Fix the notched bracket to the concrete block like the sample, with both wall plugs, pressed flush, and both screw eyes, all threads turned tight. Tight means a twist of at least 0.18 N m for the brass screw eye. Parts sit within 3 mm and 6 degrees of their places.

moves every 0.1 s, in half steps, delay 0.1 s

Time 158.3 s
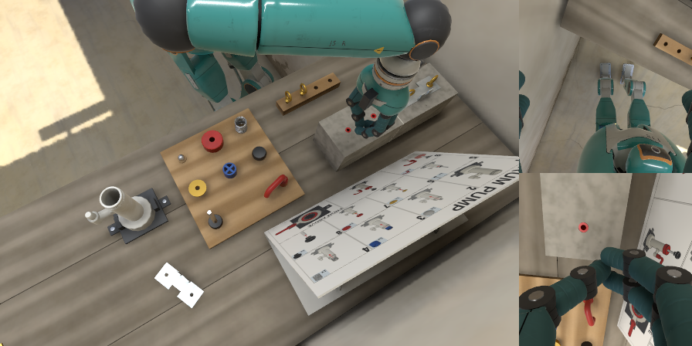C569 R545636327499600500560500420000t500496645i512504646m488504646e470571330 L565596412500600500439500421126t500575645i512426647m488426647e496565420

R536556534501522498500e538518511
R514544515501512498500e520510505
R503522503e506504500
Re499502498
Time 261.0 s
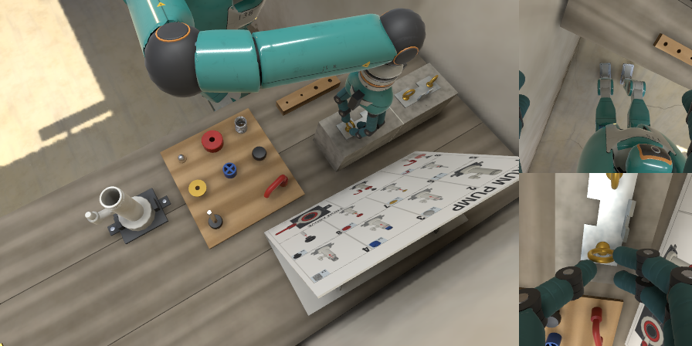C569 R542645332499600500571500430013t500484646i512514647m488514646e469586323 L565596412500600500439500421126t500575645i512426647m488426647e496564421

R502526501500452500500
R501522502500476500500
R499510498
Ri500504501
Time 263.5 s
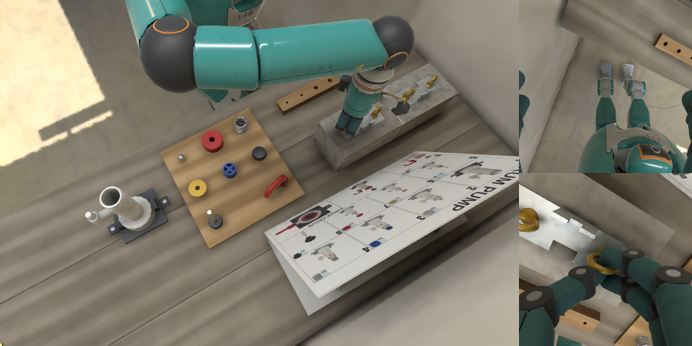C569 R541649334501600500448500414000t500494645i512504646m488502645e468584323 L565596413500600500439500421126t500575645i512426647m488426647e496564421

R502502501501548502500t500512494i500491496m500493497
R502502499501530502500t500513493i500490495m500493496
Rt500514493i500489495m500492496
R501502498502506501500
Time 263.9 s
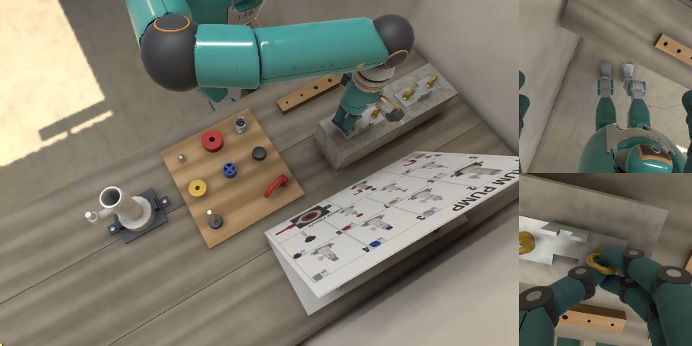C569 R541649334500600499428500430000t500494645i512504646m488501645e468583324 L565596412500600500439500421126t500575645i512426647m488426647e496564421

Rt500515492m500492496
R501502498502502501500t500514493m500493496
R501502498501492502500t500505496i500497498m500501499
R501502498500480500500t500489499i500513500m500516501
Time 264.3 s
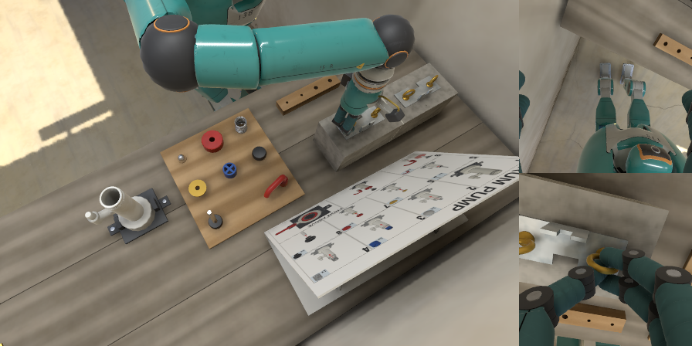C569 R541649334500600500430500429000t500494645i512504646m488500645e468583324 L565596412500600500439500421126t500575645i512426647m488426647e496564421

R501502498500476500500t500478500i500522500m500523501
R501500498502480501500t500476502i500525502m500524502
R502498499502484501500t500480501i500516501e501496502
R500500500500486500500t500493500i500507500
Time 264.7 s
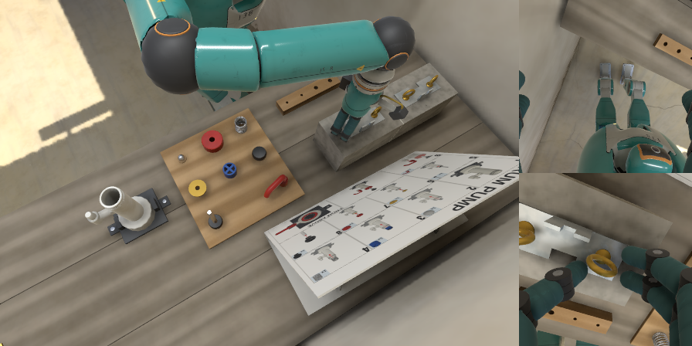C569 R541650333500600500441500419033t500473645i512524647m488523646e468584323 L565596412500600500439500421126t500575645i512426647m488426647e496564421

R500498500500488500500t500499500
R498500501500488500500t500503500
R499496498500484500500
R499494498500480500500
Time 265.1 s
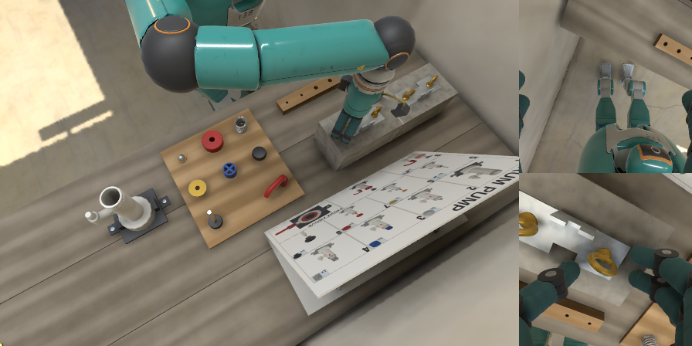C569 R541649333500600500451500413040t500470645i512528646m488527647e468584323 L565596412500600500439500421126t500575645i512426647m488426647e496564421

R500488500500476500500
R499484498500470500500
R499484498500468500500
R499484498500470500500
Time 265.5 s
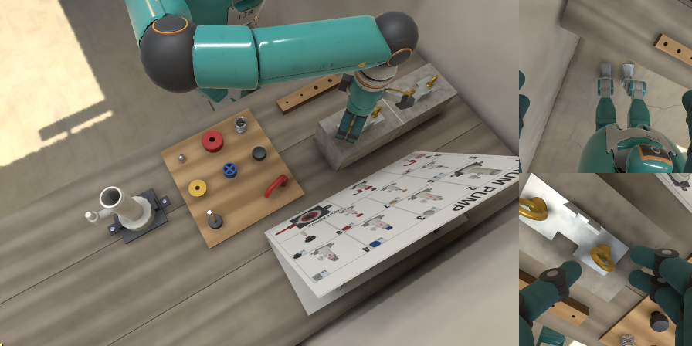C569 R541647333500600500468500405040t500471645i512528646m488527647e468584323 L565596412500600500439500421126t500575645i512426647m488426647e496564421

R500474500500482500500
R498456501
R495436503e494468508
R487424507500500500500e486462510
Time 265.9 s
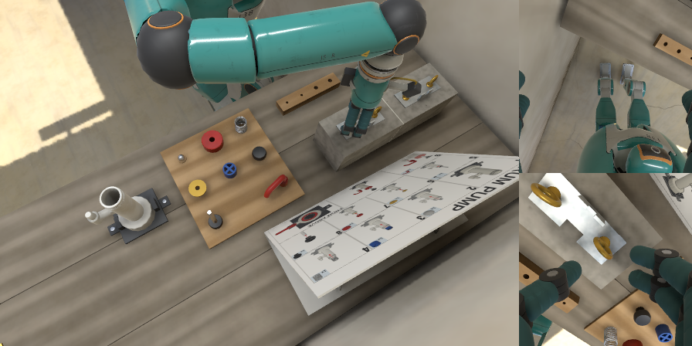C569 R541639333500600500478500402040t500471645i512528646m488527647e468582324 L565596412500600500439500421126t500575645i512426647m488426647e496564421

R472426518
R458436528
R456456528
R464468522
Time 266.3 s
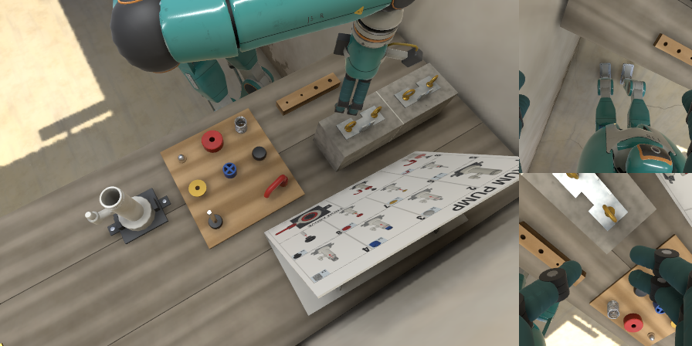C569 R533624338500600500478500402040t500471645i512528646m488527647e461574325 L565596412500600500439500421126t500575645i512426647m488426647e496564421

R481484513
hold
hold
hold
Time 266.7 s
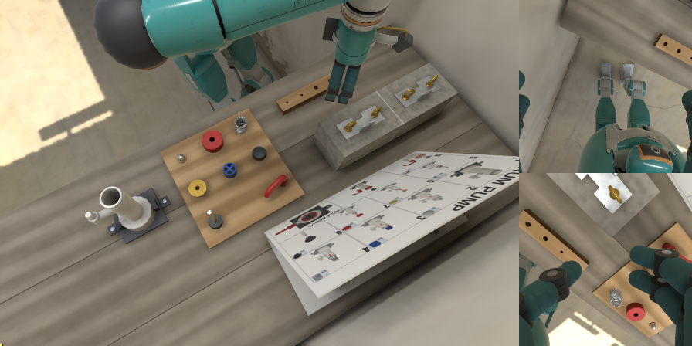C569 R530622340500600500478500402040t500471645i512528646m488527647e459573325 L565596412500600500439500421126t500575645i512426647m488426647e496564421

hold
hold
hold
hold
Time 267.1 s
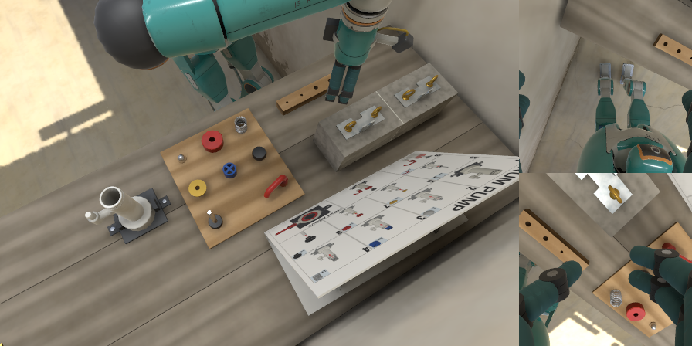C569 R530622340500600500478500402040t500471645i512528646m488527647e459573325 L565596412500600500439500421126t500575645i512426647m488426647e496564421

hold
hold
hold
hold
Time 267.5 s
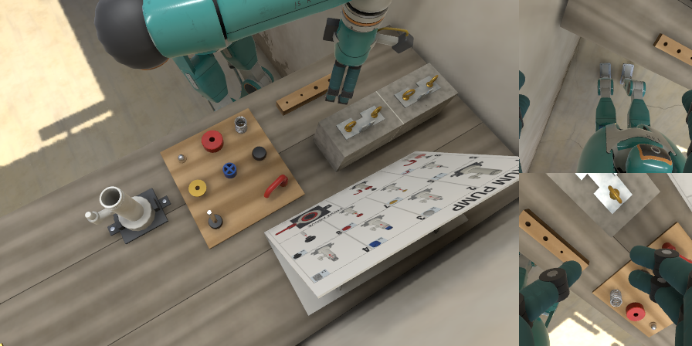C569 R530622340500600500478500402040t500471645i512528646m488527647e459573325 L565596412500600500439500421126t500575645i512426647m488426647e496564421

done
